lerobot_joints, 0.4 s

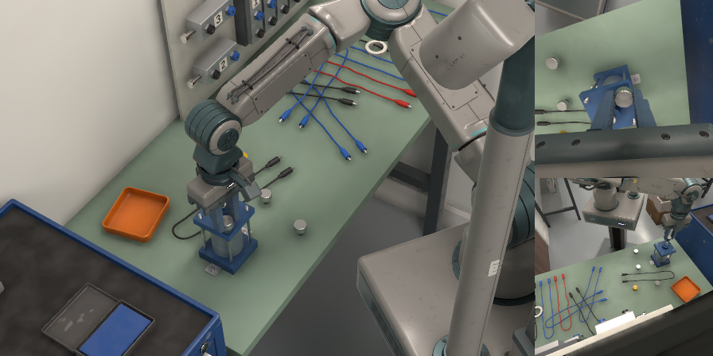R joints -7 61 83 109 -64 75 -94, 299 411 147, 0 0 -100, -42 91 0, 23. Torso joints 513. Base. Camera -677 629 1336, 65 -20 -74, -34 -94 -5
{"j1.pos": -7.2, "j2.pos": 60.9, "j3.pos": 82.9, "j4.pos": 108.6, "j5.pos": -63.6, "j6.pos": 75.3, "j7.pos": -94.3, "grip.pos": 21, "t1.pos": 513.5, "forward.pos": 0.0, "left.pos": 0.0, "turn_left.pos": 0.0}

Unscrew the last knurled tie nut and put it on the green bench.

{"j1.pos": -6.5, "j2.pos": 65.7, "j3.pos": 87.0, "j4.pos": 108.5, "j5.pos": -67.2, "j6.pos": 79.8, "j7.pos": -131.1, "grip.pos": 0, "t1.pos": 513.8, "forward.pos": 0.0, "left.pos": 0.0, "turn_left.pos": 0.0}
